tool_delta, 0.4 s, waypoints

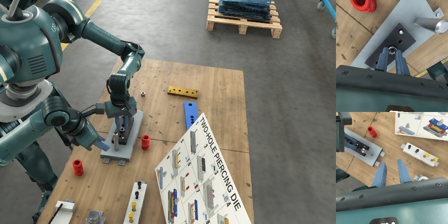R -159 710 658, 45 84 29, 54 0 -84, 26. L -133 856 889, 0 100 0, -93 0 -37, 18. Base. Camera 925, 4 66 75, 100 -6 0

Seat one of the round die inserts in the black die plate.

R500500500 L500501510500500500495
